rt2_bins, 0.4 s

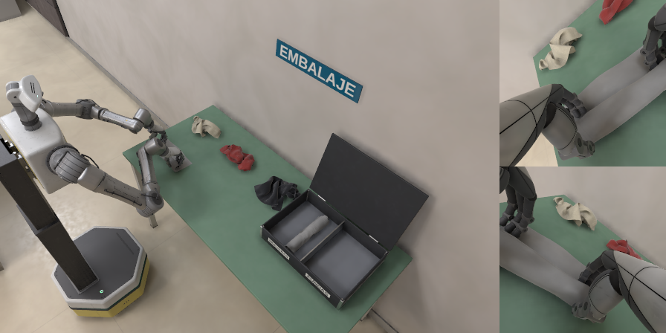R 598 -110 31, -5 1 -100, 100 -7 -5, 33, tips 14 22 135, 25 70 136, 7 73 136, -12 68 132. L 612 81 36, -30 3 -95, -95 6 30, 55, tips 13 -15 134, 25 -86 135, 6 -86 135, -12 -87 132. Base. Camera -89 -1423 1603, 47 47 -75, 73 -69 2

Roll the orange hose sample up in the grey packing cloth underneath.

0 131 127 129 131 159 128 210 128 128 128 128 128 128 128 128 128 128 128 128 130 128 126 126 99 128 120 128 128 128 128 128 128 128 128 128 128 128 128 128 128 128
